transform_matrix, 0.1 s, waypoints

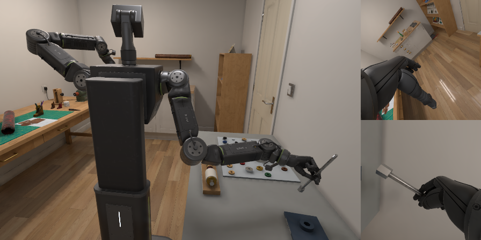R -139 -744 195, -79 -44 -43, 38 -90 22, 0, tips 15 47 98, 23 41 104, 4 35 100, -8 36 47, -18 35 43. L 441 265 485, 0 0 -100, -100 0 0, 81, tips 13 10 103, 18 -89 104, 3 -89 105, -11 -90 102, -24 -88 86. Base. Camera -825 -333 626, 94 12 -31, 13 -99 2
right matrix: 0.483 0.381 -0.789 -0.139 -0.010 -0.898 -0.440 -0.744 -0.876 0.220 -0.430 0.195; gripper: 0.000; thumb: 0.015 0.047 0.098; index: 0.023 0.041 0.104; middle: 0.004 0.035 0.100; ring: -0.008 0.036 0.047; little: -0.018 0.035 0.043
left matrix: 0.001 -1.000 -0.001 0.441 -1.000 -0.001 0.000 0.265 0.000 0.001 -1.000 0.485; gripper: 0.081; thumb: 0.013 0.010 0.103; index: 0.018 -0.089 0.104; middle: 0.003 -0.089 0.105; ring: -0.011 -0.090 0.102; little: -0.024 -0.088 0.086
base: 0.000 0.000 0.000

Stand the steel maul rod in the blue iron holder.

right matrix: 0.358 0.439 -0.824 -0.159 -0.047 -0.873 -0.485 -0.739 -0.932 0.213 -0.292 0.182; thumb: 0.019 0.070 0.081; index: 0.016 0.030 0.099; middle: 0.003 0.028 0.096; little: -0.018 0.034 0.043
left matrix: 0.001 -1.000 0.000 0.442 -1.000 -0.001 -0.001 0.264 0.001 0.000 -1.000 0.485
base: -0.001 0.000 0.000
